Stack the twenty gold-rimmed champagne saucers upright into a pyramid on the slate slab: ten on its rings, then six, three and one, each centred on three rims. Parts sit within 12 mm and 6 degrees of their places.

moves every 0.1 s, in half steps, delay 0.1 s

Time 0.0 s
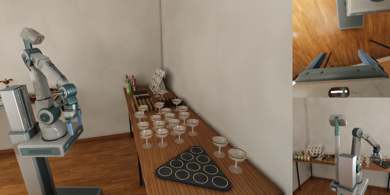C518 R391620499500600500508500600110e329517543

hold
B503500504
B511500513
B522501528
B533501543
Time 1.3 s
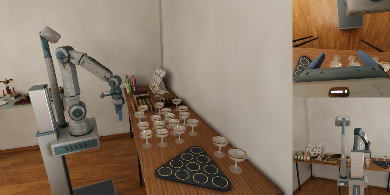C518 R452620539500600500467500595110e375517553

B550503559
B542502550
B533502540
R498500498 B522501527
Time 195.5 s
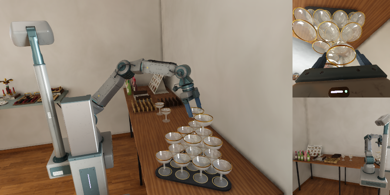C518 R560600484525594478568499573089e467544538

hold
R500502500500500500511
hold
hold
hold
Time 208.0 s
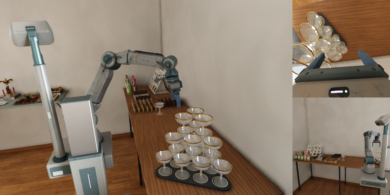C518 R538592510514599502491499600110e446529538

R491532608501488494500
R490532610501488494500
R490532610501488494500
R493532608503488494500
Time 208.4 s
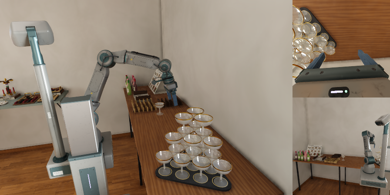C518 R536599533518598504483500598110e439527543

R493532608503486494500
R490534610503486494500
R490534610501486494500
R490532610501486494500e491512541
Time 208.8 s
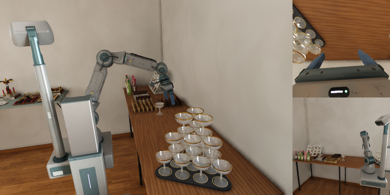C518 R534606556522597507473499596110e436528549

R490532610503486492500e493514541
R490532610503486492500
R491534608503488494500
R493532608503488494500
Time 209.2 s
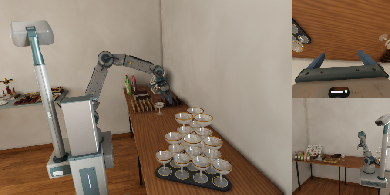C518 R532614581526596511462500593110e435532560

R492534610505486495500
R491532608505486495500
R491532608503488494500
R490532610503488494500
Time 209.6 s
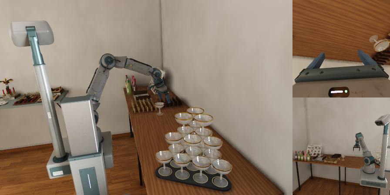C518 R531620601528595515455499589110e435536566

R490532612503488494500
R490532610505488495500
R491534608505488495500
R491534608505488495500
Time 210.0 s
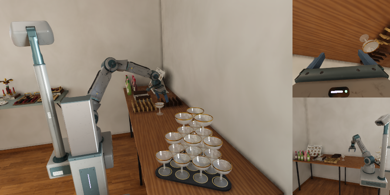C518 R528628628530593520446499584110e437546579

R491532608503490494500
R490532610503490496500
R489534608503490496500
R491534606505492497500
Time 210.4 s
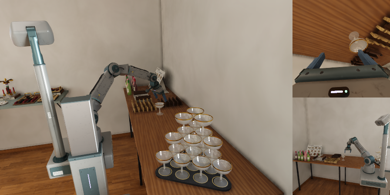C518 R527635651531592524440500580110e439558589

R491536594505494497500
R494540572502496498500
R497538544502496498500
R499526520e500526514
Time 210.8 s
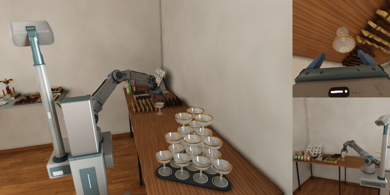C518 R525643668532591526437500578110e442571596

R499514506
R500506502
hold
hold
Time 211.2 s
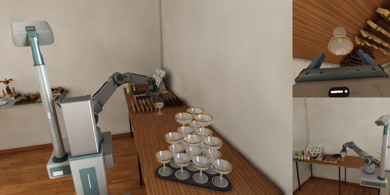C518 R525646670532591528436499577110e442573597

hold
R500514502
R501530504
R501540504
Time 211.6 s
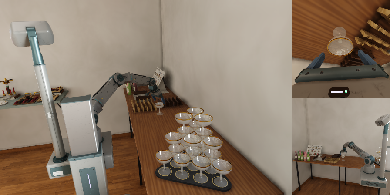C518 R525648671532591528436499577110e442574598

R500536502
R500526500
R500514500500500500474
hold
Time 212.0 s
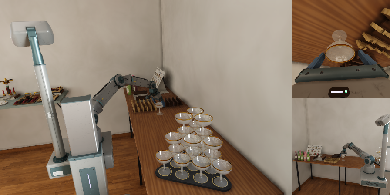C518 R525654671532591528436499577098e443577599

R500500500
R500498500500500500494
hold
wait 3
R500490498
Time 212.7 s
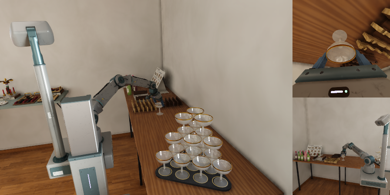C518 R525654671532591528436499577087e443577599

R499478492
R502456478500502500500
R506438461500504500500
R511434435500506500500
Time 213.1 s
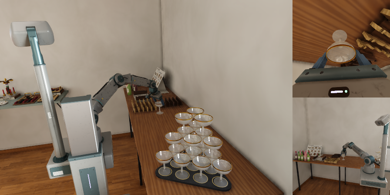C518 R526648668532591527437499578087e441570596

R514442411500508500500
R516446399500508500500
R517450397498510500500
R517450397498512500500
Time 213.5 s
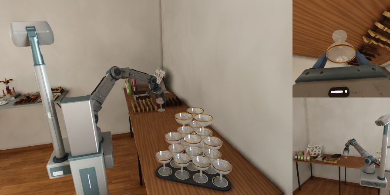C518 R529636650534590526441499581087e439554586

R515452397498512500500
R517450395500512500500
R517450395500512502500
R517450395500514502500e487458455
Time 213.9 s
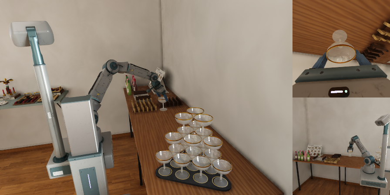C518 R532626628536590523448499586087e437543576

R517450397500514500500
R516452399498514500500
R517450395498514500500
R517452395500514500500
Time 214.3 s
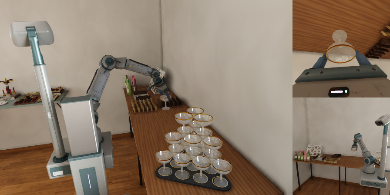C518 R535617609538591519456499590087e434537569

R517450395500516500500
R517450397500516500500
R517450397498516500500
R517452395500514500500
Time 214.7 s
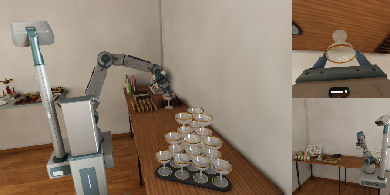C518 R539606584540591515468499595087e432529556

R517452395500514500500
R519450396500516500500
R517450397498516500500
R517452397498516500500
